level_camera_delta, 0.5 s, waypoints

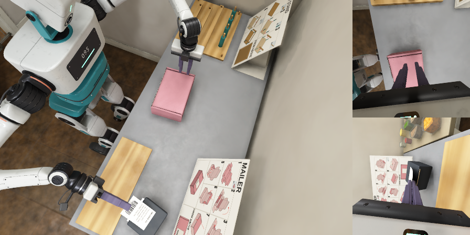R -145 841 -17, 79 46 -39, -38 88 27, 0. L 80 815 580, 0 100 0, 96 0 -30, 26. Base. Camera 959, 5 92 38, 100 -5 0

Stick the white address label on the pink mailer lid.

R525454567500495500499 L500500500 B500500500
